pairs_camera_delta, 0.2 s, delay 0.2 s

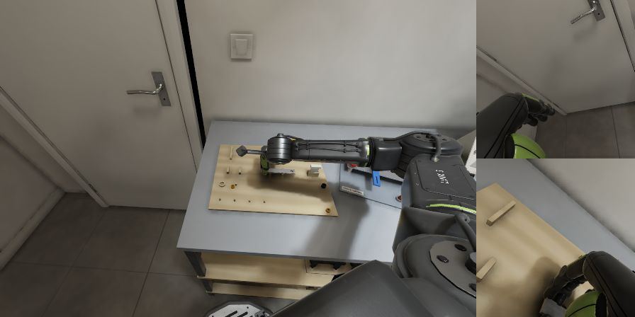R 100 40 718, 0 70 72, 6 -71 70, 15, tips 16 31 125, 24 61 125, 7 61 126, -10 40 61, -21 40 55. L -390 38 241, 0 70 72, 39 66 -64, 96, tips 15 12 123, 21 -106 124, 4 -106 125, -13 -107 122, -28 -104 102. Base. Head -23 46. Camera 575, 0 -70 -72

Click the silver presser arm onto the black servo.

R: position x=+0 y=-5 z=-4 grip=-14 thumb thumb_x=+2 thumb_y=+19 thumb_z=-7 index index_x=-1 index_y=-10 index_z=-3 middle middle_x=-1 middle_y=-11 middle_z=-5 ring ring_x=+0 ring_y=+1 ring_z=-3 little little_x=+0 little_y=+0 little_z=-3 | L: position x=+0 y=+0 z=+0 | base forward=+0 left=+0 turn_left=+0.0
